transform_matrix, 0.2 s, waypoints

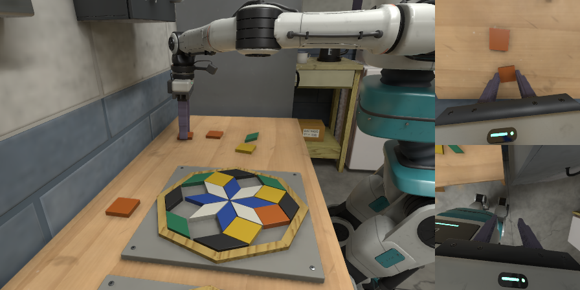R 180 -180 280, 0 0 -100, 0 -100 0, 60. L 618 177 18, 4 2 -100, -39 92 0, 46. Base. Camera 198 865 310, 38 -84 -39, -92 -40 -2
right matrix: 1.000 0.001 0.000 0.180 0.001 -1.000 0.000 -0.180 0.000 0.000 -1.000 0.280; gripper: 0.060
left matrix: -0.921 -0.386 0.043 0.618 -0.386 0.922 0.019 0.177 -0.047 0.001 -0.999 0.018; gripper: 0.046
base: 0.000 0.000 0.000

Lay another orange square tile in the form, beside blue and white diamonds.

left matrix: -0.921 -0.388 0.044 0.616 -0.387 0.922 0.020 0.177 -0.048 0.001 -0.999 0.023; gripper: 0.044
